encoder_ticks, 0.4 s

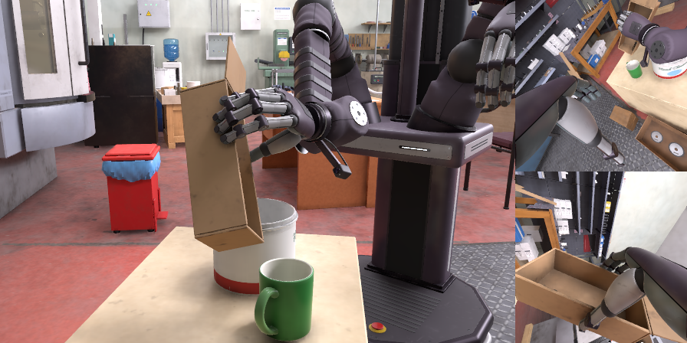R joints -26 74 -8 74 -149 65 105, 837 83 265, 79 -51 -34, 60 53 60, 97, tips 16 -18 140, 21 95 141, 4 94 141, -13 94 136, -28 104 121. L joints -11 -6 -19 130 -40 20 19, 500 351 334, 0 0 -100, -100 0 0, 114, tips 15 24 137, 21 -109 141, 4 -109 141, -13 -110 136, -28 -111 118. Torso joints 412. Camera 1304 519 389, -75 -62 -24, -64 77 0
1749,2885,1957,2895,349,2788,3237,97,16,-18,140,21,95,141,4,94,141,-13,94,136,-28,104,121,1920,1978,1834,3526,1591,2275,2262,114,15,24,137,21,-109,141,4,-109,141,-13,-110,136,-28,-111,118,412

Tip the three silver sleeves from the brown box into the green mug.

1678,2993,1870,2850,353,2901,3197,82,14,5,145,21,74,140,4,83,140,-13,89,136,-28,104,121,1921,1979,1834,3527,1589,2272,2264,114,15,24,137,21,-109,141,4,-109,140,-13,-110,136,-28,-111,118,414
